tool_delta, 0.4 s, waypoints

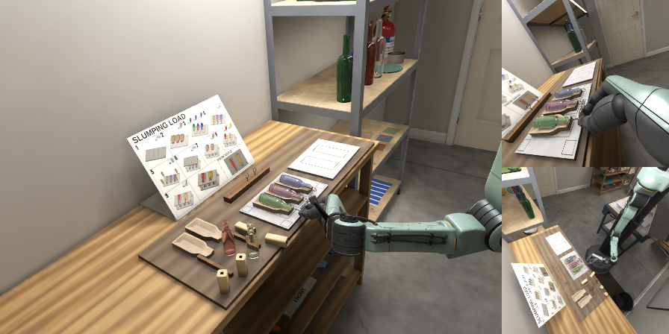R 98 650 835, -62 52 59, 68 -2 73, 0, tips 20 48 148, 23 60 150, 8 53 79, -14 50 70. Base. Camera 697, -5 50 86, 100 10 0

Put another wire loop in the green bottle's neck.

R511497521500498500500t501505499i501496499r500500500 B500500500
